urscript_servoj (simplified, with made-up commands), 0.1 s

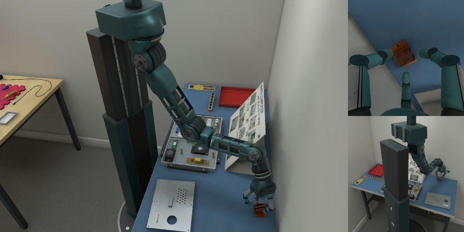R joints -13 27 66 -25 -61 -140, 584 73 46, 0 0 -100, -93 37 0, 60, tips 0 -38 153, 33 19 153, -33 19 153. Torso joints 751. Base. Camera 811 -628 1043, -55 56 -62, 74 67 -5
servoj([-0.2232, 0.4682, 1.1595, -0.4315, -1.0628, -2.4371])
rq_move(152)
set_thumb([0.000, -0.038, 0.153])
set_index([0.033, 0.019, 0.153])
set_middle([-0.033, 0.019, 0.153])
set_torso([0.751])
set_base([0.000, 0.000, 0.0000])

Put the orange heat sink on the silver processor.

servoj([-0.2239, 0.4659, 1.1403, -0.4374, -1.0430, -2.4259])
set_middle([-0.034, 0.019, 0.152])
set_base([0.000, 0.000, -0.0003])
